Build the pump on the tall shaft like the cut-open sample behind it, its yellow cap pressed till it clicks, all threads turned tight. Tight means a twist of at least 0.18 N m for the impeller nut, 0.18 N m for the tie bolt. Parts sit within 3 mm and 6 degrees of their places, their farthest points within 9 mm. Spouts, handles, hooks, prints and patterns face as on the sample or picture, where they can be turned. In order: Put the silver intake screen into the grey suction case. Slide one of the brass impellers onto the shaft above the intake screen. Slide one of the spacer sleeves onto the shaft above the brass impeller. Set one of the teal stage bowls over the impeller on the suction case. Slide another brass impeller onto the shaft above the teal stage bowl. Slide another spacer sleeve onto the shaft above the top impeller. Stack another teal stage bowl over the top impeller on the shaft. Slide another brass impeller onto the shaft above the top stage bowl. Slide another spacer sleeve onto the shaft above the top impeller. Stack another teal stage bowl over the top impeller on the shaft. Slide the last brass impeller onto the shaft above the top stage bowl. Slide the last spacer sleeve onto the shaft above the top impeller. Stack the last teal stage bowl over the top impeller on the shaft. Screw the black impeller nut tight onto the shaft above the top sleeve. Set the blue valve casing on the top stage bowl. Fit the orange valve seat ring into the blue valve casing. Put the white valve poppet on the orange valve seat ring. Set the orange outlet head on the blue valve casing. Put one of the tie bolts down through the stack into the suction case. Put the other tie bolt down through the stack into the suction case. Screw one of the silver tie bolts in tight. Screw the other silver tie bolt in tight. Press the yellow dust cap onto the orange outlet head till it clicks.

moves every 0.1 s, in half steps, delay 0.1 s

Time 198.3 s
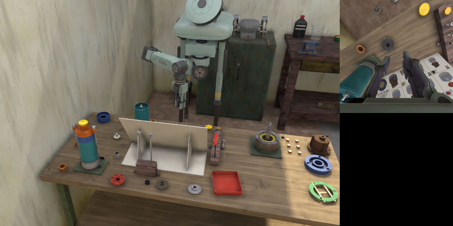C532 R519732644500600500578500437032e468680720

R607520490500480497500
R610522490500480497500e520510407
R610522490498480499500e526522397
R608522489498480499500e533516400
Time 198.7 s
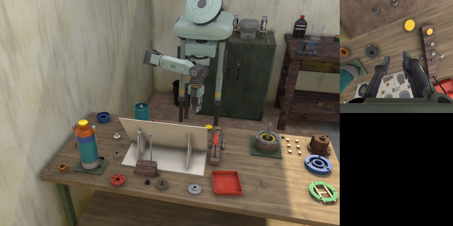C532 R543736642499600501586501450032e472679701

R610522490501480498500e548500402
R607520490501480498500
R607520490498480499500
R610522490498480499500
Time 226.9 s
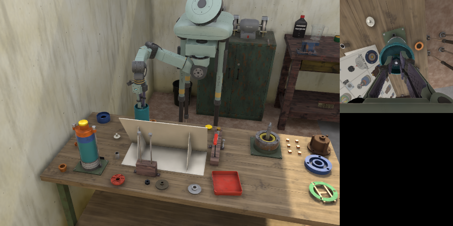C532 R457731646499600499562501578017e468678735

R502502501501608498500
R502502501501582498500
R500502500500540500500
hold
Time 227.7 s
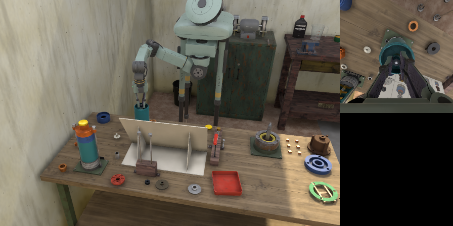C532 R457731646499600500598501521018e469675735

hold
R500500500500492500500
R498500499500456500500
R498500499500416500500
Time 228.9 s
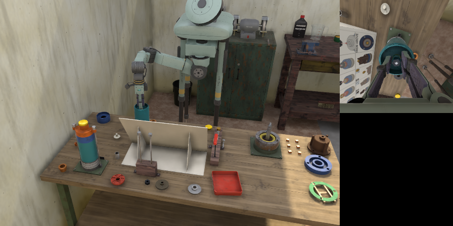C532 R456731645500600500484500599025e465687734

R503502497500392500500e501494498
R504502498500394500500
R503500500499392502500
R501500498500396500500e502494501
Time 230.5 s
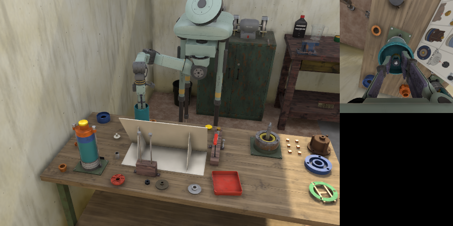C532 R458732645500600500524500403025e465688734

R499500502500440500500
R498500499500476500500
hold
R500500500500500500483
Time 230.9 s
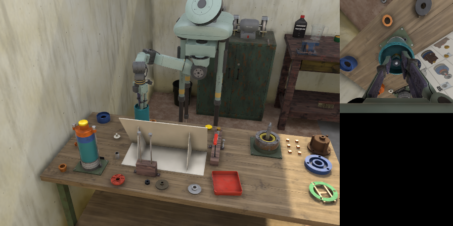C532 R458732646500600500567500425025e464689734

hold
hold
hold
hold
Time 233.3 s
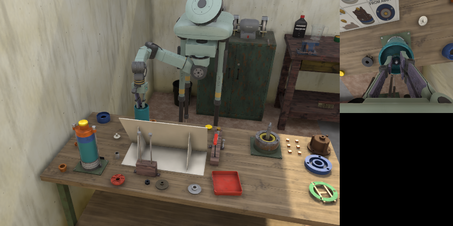C532 R457731645501600500411500546017e468678734

R497504500500614503500e496508502
R497504500502614501500
R500504503500614500500e500500503
R500504503500616500500e500502503
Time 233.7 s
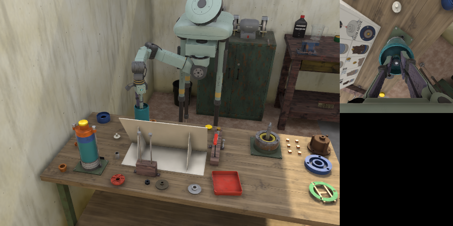C532 R457731645500600500473500596020e468678734

R497504503500614500500e499504502
R497504503502604501500e497506500
R499504502503568500500
R499504502501526498500
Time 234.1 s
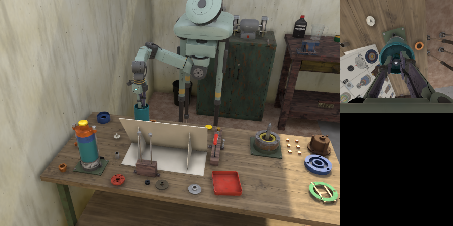C532 R457731645500600499552501586020e468679735

R500504500500508500500
hold
hold
R499504502500500500510
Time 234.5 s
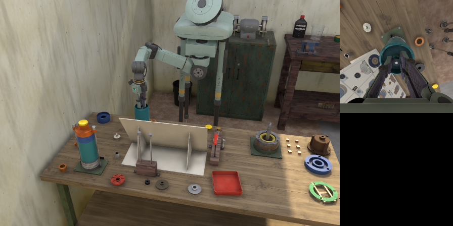C532 R457731645500600499562500579019e468679735

R499504502500500500506
hold
hold
R500500500500492500500
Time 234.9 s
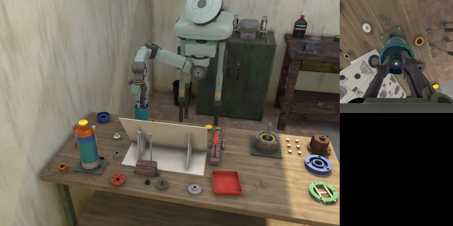C532 R457732646500600499562500578025e468679735

R500500497500458500500
R500500497500424500500
R500500497502408501500
R500500497500402500500
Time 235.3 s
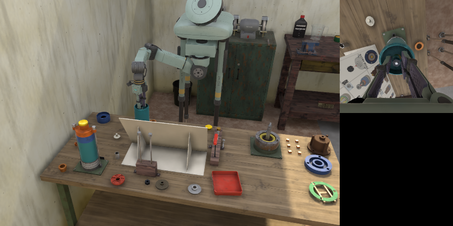C532 R456732645500600500528500596025e466682734

R500500497500402500500
R500500497500404500500
R501500498500402500500
R501502498500410500500
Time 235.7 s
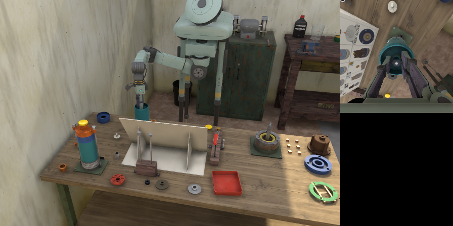C532 R457732645500600500465500594025e465686733

R500502500500444500500
R500500500500480500500
hold
R500500500500500500483
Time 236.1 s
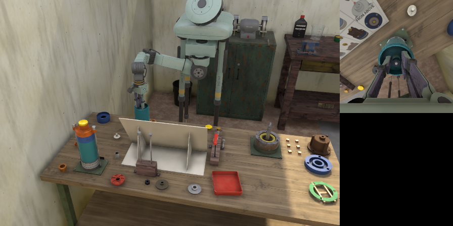C532 R457732645500600500429500570025e465688733

hold
hold
hold
hold
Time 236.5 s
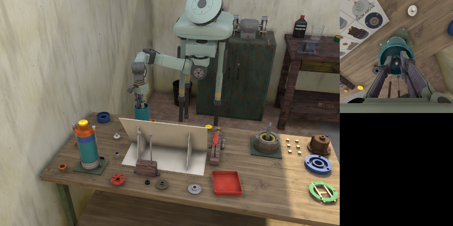C532 R457732645500600500429500570019e465688733

hold
hold
hold
hold
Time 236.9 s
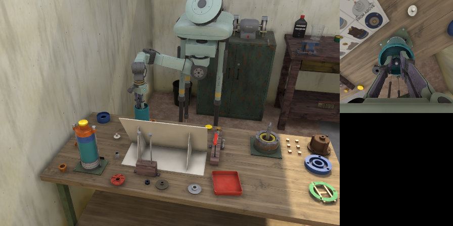C532 R457732645500600500429500570018e465688733

hold
R499498502500540500500e502496501
R499498502500580500500
R497500503500594500500
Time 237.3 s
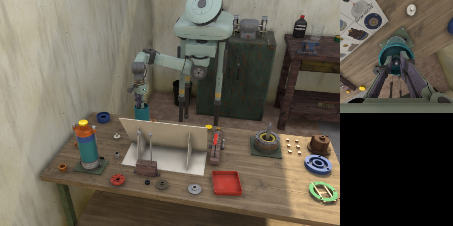C532 R457732645500600500437500577019e465688733

R497500503502598501500
R500500503503598503500
R497498503502596501500
R500498503500596500500e506482505
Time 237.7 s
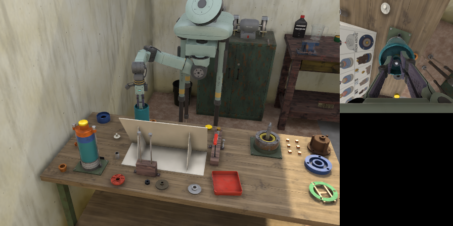C532 R457732645500600500501500600019e466683734

R497498503500588500500
R500498503500558500500
R500498500502524501500
R500498500
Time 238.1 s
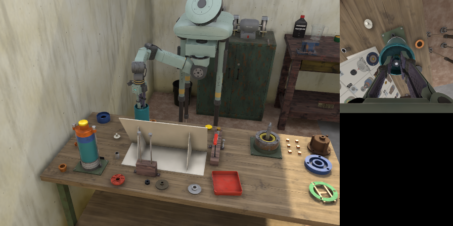C532 R457732646500600499554501584019e467680735

hold
R500498500501502498510
R500498500501502498507
hold
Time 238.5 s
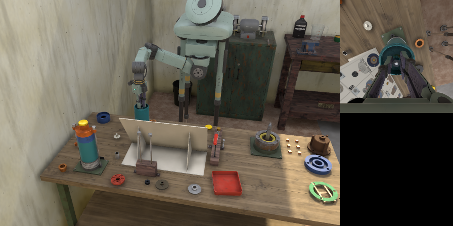C532 R457732646500600500556501583020e467680735

hold
R500502500
hold
hold
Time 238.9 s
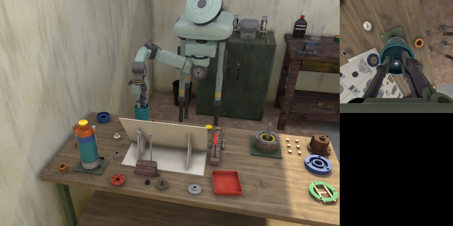C532 R457732646500600500557500582026e467680735

hold
R501478498500494500500
R500456500500488500500
R484454510500480500500
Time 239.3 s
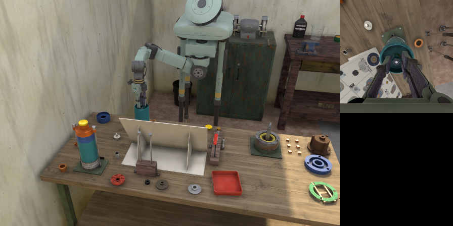C532 R457729645500600500555500584026e468679735

R461466525500474500500
R433488540500472500500
R412506549499468502540
R408526551499464502540
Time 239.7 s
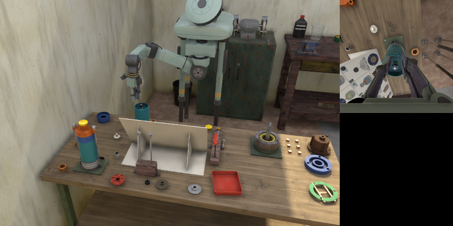C532 R446723652500600500537500593026e468678737

R411542551502462501540
R412554549502462501540
R419560544502462501540
R420564543499462502540
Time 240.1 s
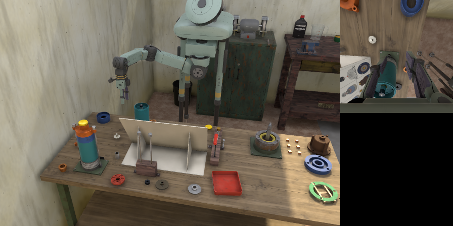C532 R426733662500600500510500599052e466686742

R421566541499462502540
R423566540500462503540
R426568540500462503534
R427568538500462500500
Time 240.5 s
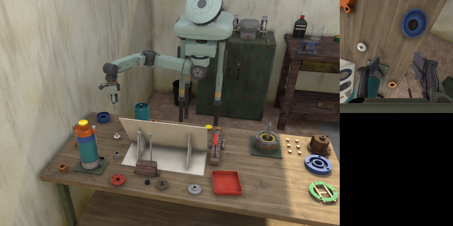C532 R409747671500600500481500598087e464695742

R431564536500464500500
R433562533500466503500
R439556530500470503500
R445550525500476503500
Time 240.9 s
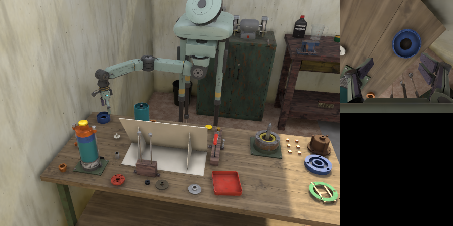C532 R394761679501600500456501590108e463703739

R455540520500482503500
R475522511500488503500
hold
hold
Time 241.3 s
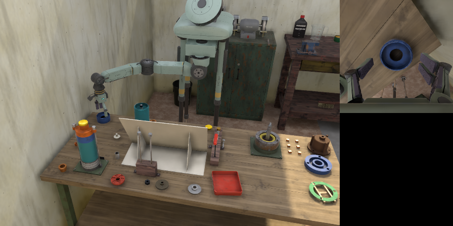C532 R387768683500600500445500584108e462707733

hold
hold
hold
R500516500
R500530500
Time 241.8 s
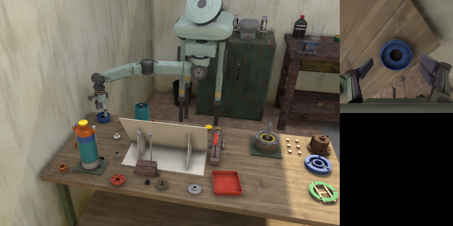C532 R387768682499600500445500584108e462707733

R501540498
R501540498
R498530499
R500518500
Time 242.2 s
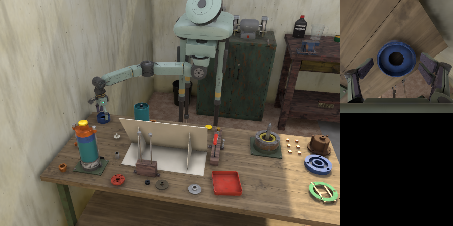C532 R387775682500600500445500584108e462711733

R500510500
R500502500
hold
R500498500500500500479
hold
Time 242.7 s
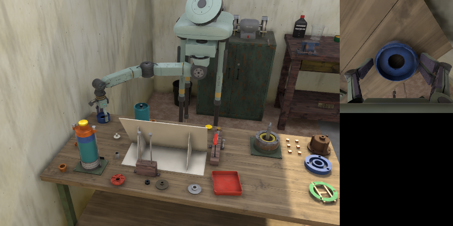C532 R387778682500600500445500584108e462712733

hold
hold
hold
hold
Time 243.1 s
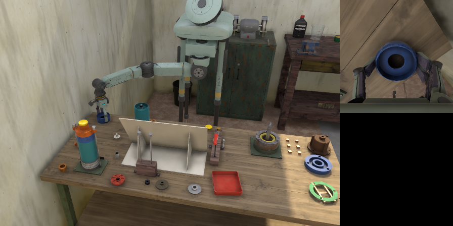C532 R387778682500600500445500584091e462712733

hold
R500500500500500500495
hold
hold
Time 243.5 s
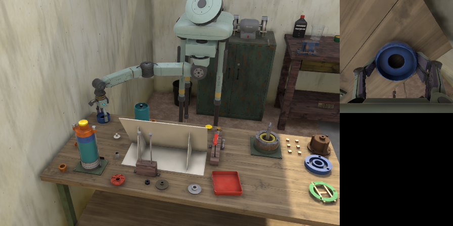C532 R387778682500600500445500584091e462712733

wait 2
R504480495500494500500
R512458492500488500500
R527434483500482500500
R544416479498476499500
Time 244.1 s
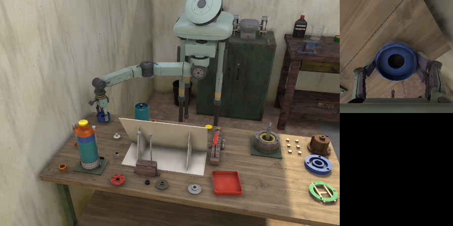C532 R388774681500600500442500581091e462710734

R554408472498472499500
R561408467500472500500
R565412466500470500500
R566410464498466499500
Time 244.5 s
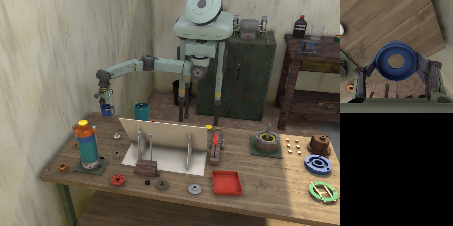C532 R399757676499600500427500569091e463701740

R569410464498464499500
R568414463500466500500
R568418463500466500500e505470494
R572422461500466497500e506474492
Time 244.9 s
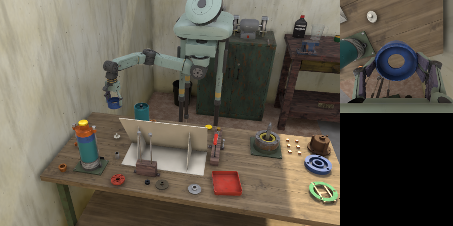C532 R413739668499600499412499548091e465692742

R577428460500466497500e508468491
R583436457500466500500
R586450452500468500500
R589468449501470498500
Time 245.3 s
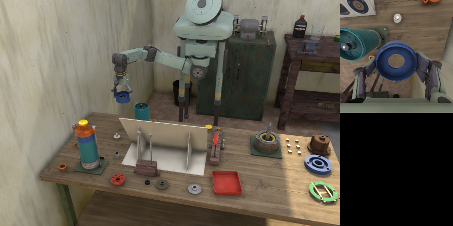C532 R430724660499600499403500524091e466686740

R588492451501472498500
R584510453500474500500
R576518459498478499500
R558518468500484497500
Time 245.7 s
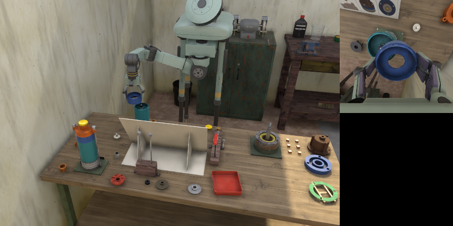C532 R449722649499600500400499502091e466684735

R532510483
R509500495500498500500
hold
hold
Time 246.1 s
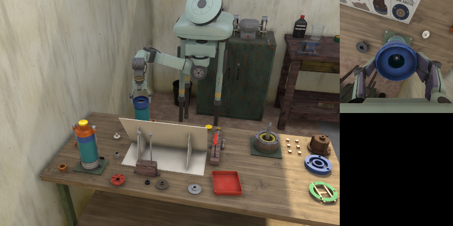C532 R457726645500600500400500495091e465685733

hold
R500504500
R500510500
R500512500
R500508500
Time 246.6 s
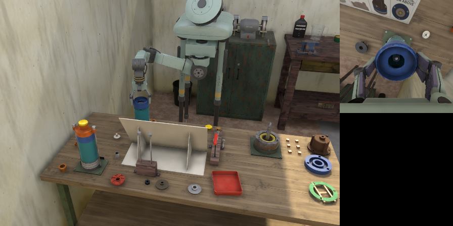C532 R457727645500600500400500495091e465686733

hold
R499502502
hold
hold
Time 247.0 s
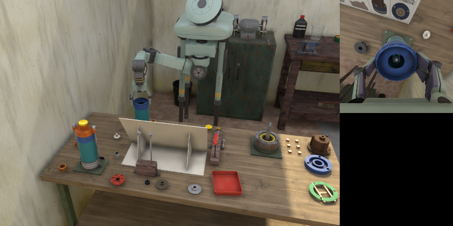C532 R457729645500600500400500495091e465687733

R500504500501500498511
hold
hold
hold
